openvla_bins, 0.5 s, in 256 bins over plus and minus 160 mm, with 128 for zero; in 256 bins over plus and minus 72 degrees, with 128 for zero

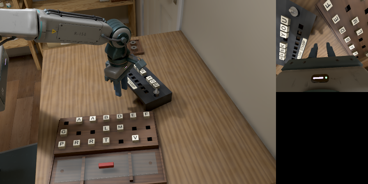R -59 -9 914, 2 74 68, -48 60 -64, 30. Camera 697, -2 -73 -68

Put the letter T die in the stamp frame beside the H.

105 204 56 128 98 99 69
